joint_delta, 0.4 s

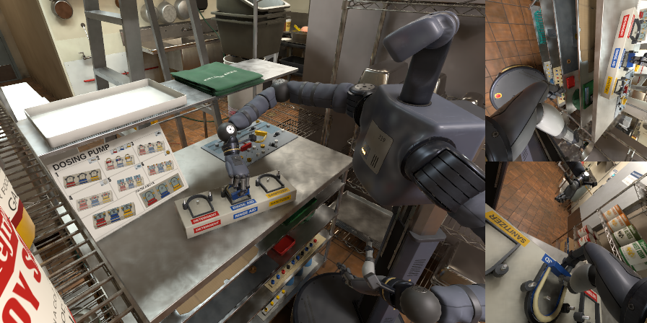R joints 83 45 -100 88 129 -59 -90, 504 -133 103, 9 15 -99, -41 91 10, 8, tips 15 35 124, 23 59 125, 5 58 125, -10 43 56, -22 42 50. L joints -53 23 28 138 91 -79 61, 194 175 101, -13 -99 -5, -51 3 86, 96, tips 15 12 123, 21 -106 124, 4 -106 125, -13 -107 122, -28 -104 102. Torso joints 780. Base. Camera 531 671 771, -4 -83 -56, -100 6 -1

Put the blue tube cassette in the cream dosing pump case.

R508495478506479525503492t502526489i499487495m500487494r500500500l501499500 L500500499500499500501500 B500500500
